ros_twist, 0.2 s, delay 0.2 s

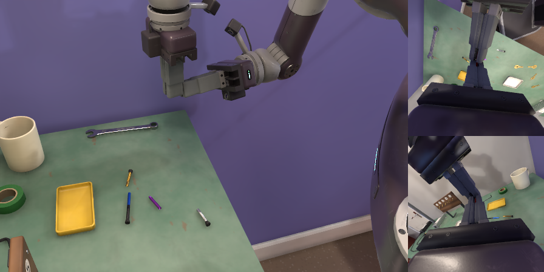R 493 -89 210, 53 85 0, 77 -49 -41, 5. L 508 -64 219, 0 0 -100, -84 54 0, 5. Camera 166 476 614, 36 -70 -62, -89 -46 1

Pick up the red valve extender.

right_twist: {linear: {x: 0.000, y: 0.000, z: 0.000}, angular: {x: 0.00, y: 0.00, z: 0.00}}
right_gripper: {position: 0.000}
left_twist: {linear: {x: 0.000, y: 0.002, z: 0.000}, angular: {x: 0.00, y: 0.00, z: 0.00}}
left_gripper: {position: 0.020}
